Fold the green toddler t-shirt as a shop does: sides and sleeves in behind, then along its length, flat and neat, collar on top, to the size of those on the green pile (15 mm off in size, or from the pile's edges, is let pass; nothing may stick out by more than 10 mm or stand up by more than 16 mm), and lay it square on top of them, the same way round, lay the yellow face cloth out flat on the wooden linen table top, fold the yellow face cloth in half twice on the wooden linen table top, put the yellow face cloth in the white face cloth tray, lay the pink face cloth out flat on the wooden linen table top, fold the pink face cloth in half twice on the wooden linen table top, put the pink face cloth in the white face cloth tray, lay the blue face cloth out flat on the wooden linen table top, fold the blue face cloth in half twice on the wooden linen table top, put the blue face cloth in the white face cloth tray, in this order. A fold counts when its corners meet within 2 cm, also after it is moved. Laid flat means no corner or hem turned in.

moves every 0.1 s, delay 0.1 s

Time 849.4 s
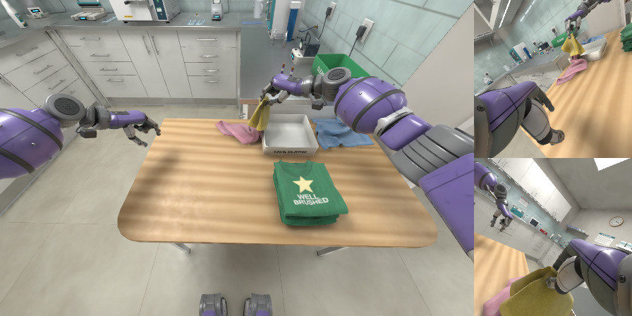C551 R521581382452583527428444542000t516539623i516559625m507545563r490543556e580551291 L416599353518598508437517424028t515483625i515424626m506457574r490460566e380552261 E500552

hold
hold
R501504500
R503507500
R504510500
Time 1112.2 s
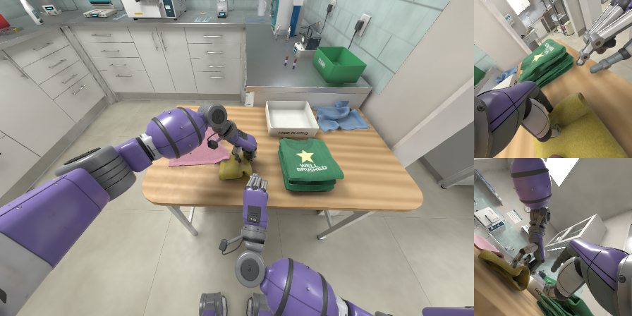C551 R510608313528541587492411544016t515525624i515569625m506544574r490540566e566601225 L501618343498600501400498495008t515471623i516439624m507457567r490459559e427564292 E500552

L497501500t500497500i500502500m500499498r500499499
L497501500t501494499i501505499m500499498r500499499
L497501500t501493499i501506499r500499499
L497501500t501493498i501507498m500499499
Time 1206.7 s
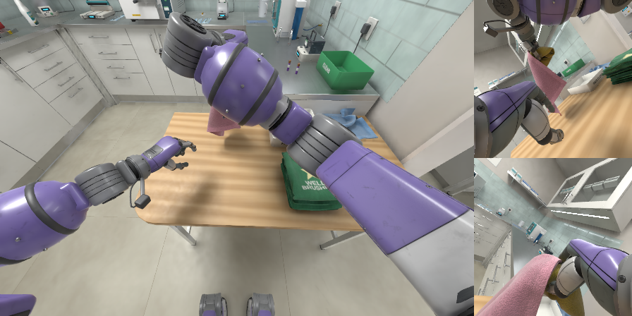C551 R495547371528583548542444571007t515532623i515562625m506546563r490543556e533552300 L456596329533582547453558433025t515481624i515426626m506456574r490460566e377561238 E500552

hold
hold
hold
hold
R500499500 L502498500502499499500i500499500
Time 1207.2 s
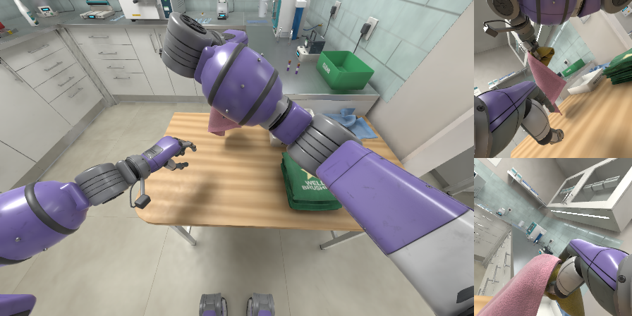C551 R495547371528583548542444571007t515532623i515562625m506546563r490543556e533552300 L456596329533582547453558433025t515481624i515426626m506456574r490460566e377561238 E500552

R500497500e503495502 L504496500504498499500t500501500
R500496500501500499500 L505494500505497498500
R500495500502500499500 L505493500506497497500
R499495500i502491497 L506493500507497497500
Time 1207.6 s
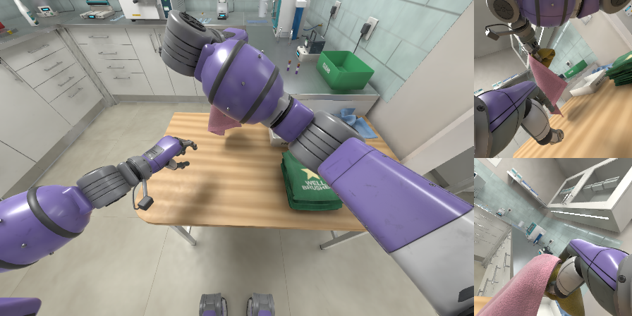C551 R495546371528583549542444571007t515532623i515562625m506546563r490543556e534551300 L457595330533579551456561434026t515481624i516425626m506456574r490460566e379565236 E500552

R499494500 L506493500507496497500t500501500i499499500
R500494500501500499500 L506492500508495496500
R500494500502499499500i501492498 L507491500508495495500t500502500i500498500
R500493500502499499500 L508491501509495496500
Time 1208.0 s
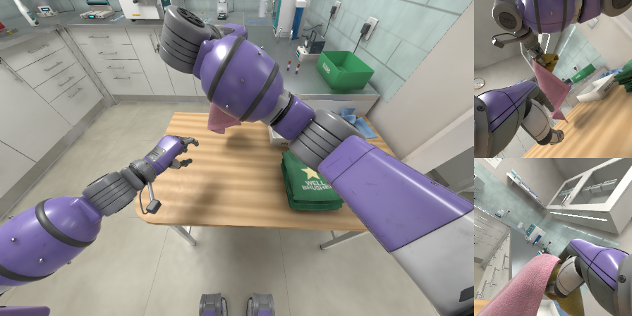C551 R495544371529582550541442571006t516532623i516562624m506546563r490543556e533550300 L460591330534572560462569439027t515482624i515425626m506456574r490460566e384575230 E500552

R499493500502500499500 L509491501509495496500
R499493500502500499500 L509491501510495495500
R499493500502500499500 L509491501510494495500t500501500i499499500m501500500
R500492500502499499500 L510491502510494495500
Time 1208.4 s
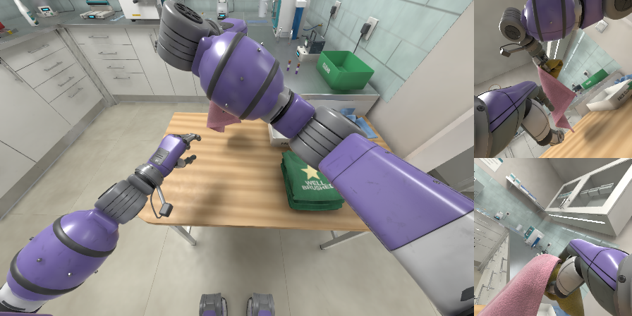C551 R494541371530580552540440569007t516532623i516562625m506546563r490543556e533549301 L463587331534561571471579446029t515483624i515423626m506456574r490460566e395586224 E500552

R500491500502499499500t500509498 L511491502510494495500t500502500i500498500
R500491500502500499500 L511492502511494495500
R499492500502500499500i501491497 L511492503511494495500t500502500
R499493500502500499500 L511492503511494495500
